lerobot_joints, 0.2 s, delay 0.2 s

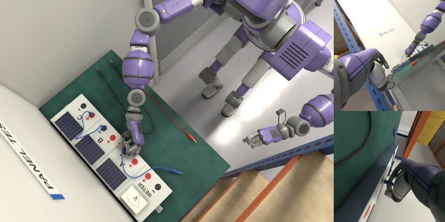R joints 120 23 -106 66 -7 -4 24, 782 -25 64, 93 -1 -36, 1 100 -2, 0, tips 18 35 106, 19 56 108, 7 46 62, -10 43 56. L joints -20 45 29 131 -6 16 55, 406 280 42, 74 -34 -57, -52 25 -82, 11, tips 18 -29 106, 18 -66 107, 6 -43 74, -10 -40 66. Torso joints 300. Base. Camera 760 210 1123, -20 -21 -96, -71 70 -1
{"right_j1.pos": 120.2, "right_j2.pos": 23.5, "right_j3.pos": -106.2, "right_j4.pos": 66.0, "right_j5.pos": -6.8, "right_j6.pos": -4.1, "right_j7.pos": 24.0, "right_grip.pos": 0, "right_thumb_x.pos": 17.7, "right_thumb_y.pos": 35.2, "right_thumb_z.pos": 106.3, "right_index_x.pos": 18.7, "right_index_y.pos": 55.7, "right_index_z.pos": 108.4, "right_middle_x.pos": 6.5, "right_middle_y.pos": 45.5, "right_middle_z.pos": 62.0, "right_ring_x.pos": -10.1, "right_ring_y.pos": 43.1, "right_ring_z.pos": 55.6, "left_j1.pos": -20.0, "left_j2.pos": 45.2, "left_j3.pos": 28.6, "left_j4.pos": 130.7, "left_j5.pos": -6.1, "left_j6.pos": 15.7, "left_j7.pos": 54.5, "left_grip.pos": 11, "left_thumb_x.pos": 17.8, "left_thumb_y.pos": -28.6, "left_thumb_z.pos": 106.4, "left_index_x.pos": 17.8, "left_index_y.pos": -65.5, "left_index_z.pos": 107.3, "left_middle_x.pos": 6.4, "left_middle_y.pos": -43.1, "left_middle_z.pos": 74.4, "left_ring_x.pos": -10.0, "left_ring_y.pos": -40.0, "left_ring_z.pos": 66.1, "t1.pos": 300.4, "forward.pos": 0.0, "left.pos": 0.0, "turn_left.pos": 0.0}

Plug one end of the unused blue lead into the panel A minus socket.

{"right_j1.pos": 117.9, "right_j2.pos": 23.3, "right_j3.pos": -104.4, "right_j4.pos": 64.6, "right_j5.pos": -8.1, "right_j6.pos": -3.5, "right_j7.pos": 23.1, "right_grip.pos": 0, "right_thumb_x.pos": 20.8, "right_thumb_y.pos": 59.1, "right_thumb_z.pos": 90.3, "right_index_x.pos": 23.8, "right_index_y.pos": 32.6, "right_index_z.pos": 88.4, "right_middle_x.pos": 6.6, "right_middle_y.pos": 45.7, "right_middle_z.pos": 61.7, "right_ring_x.pos": -10.2, "right_ring_y.pos": 43.0, "right_ring_z.pos": 55.7, "left_j1.pos": -19.8, "left_j2.pos": 45.4, "left_j3.pos": 28.5, "left_j4.pos": 130.7, "left_j5.pos": -6.1, "left_j6.pos": 15.6, "left_j7.pos": 54.6, "left_grip.pos": 12, "left_thumb_x.pos": 17.8, "left_thumb_y.pos": -28.1, "left_thumb_z.pos": 106.3, "left_index_x.pos": 17.7, "left_index_y.pos": -65.6, "left_index_z.pos": 107.3, "left_middle_x.pos": 6.4, "left_middle_y.pos": -43.1, "left_middle_z.pos": 74.5, "left_ring_x.pos": -10.0, "left_ring_y.pos": -40.1, "left_ring_z.pos": 66.6, "t1.pos": 300.3, "forward.pos": -0.1, "left.pos": 0.2, "turn_left.pos": 0.0}
